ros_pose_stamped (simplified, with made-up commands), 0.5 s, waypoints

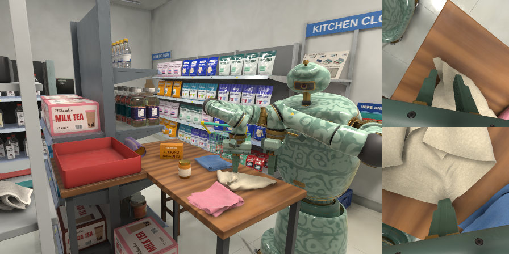R 530 -82 13, 1 0 -100, 72 -70 1, 0. L 500 71 57, 1 1 -100, 94 35 1, 28. Base. Camera 1204 545 374, -57 -80 -20, -82 58 2
right_pose: {position: {x: 0.5300, y: -0.0824, z: 0.0133}, orientation: {x: 0.922, y: 0.388, z: 0.003, w: 0.003}}
right_gripper: {position: 0.0000}
left_pose: {position: {x: 0.4999, y: 0.0712, z: 0.0569}, orientation: {x: 0.568, y: 0.823, z: 0.005, w: 0.003}}
left_gripper: {position: 0.0284}
base: {forward: 0.0000, left: 0.0000, turn_left: 0.000}

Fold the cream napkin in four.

right_pose: {position: {x: 0.5298, y: -0.0829, z: 0.0096}, orientation: {x: 0.922, y: 0.388, z: 0.001, w: 0.004}}
left_pose: {position: {x: 0.4977, y: 0.0673, z: 0.0511}, orientation: {x: 0.715, y: 0.699, z: 0.007, w: 0.003}}
base: {forward: 0.0000, left: 0.0002, turn_left: 0.000}
